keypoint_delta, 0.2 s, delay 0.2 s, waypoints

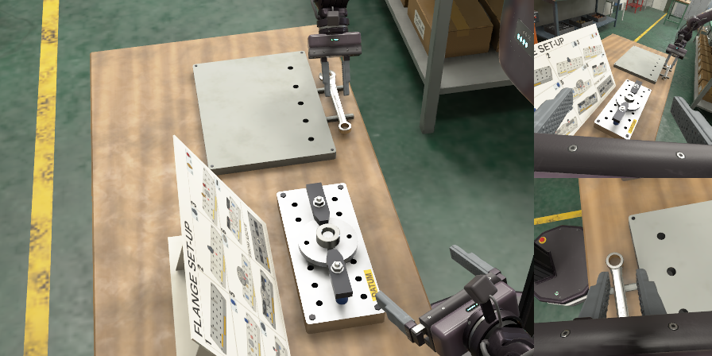R 110 1149 1396, 4 74 -67, -100 0 -5, 29. L 170 868 668, -46 28 84, 85 -13 51, 110. Base. Camera 1208, -3 71 70, 100 4 0

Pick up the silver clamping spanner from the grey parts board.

R496520525515495501516496493 L500500500501500499501500499 B500500500
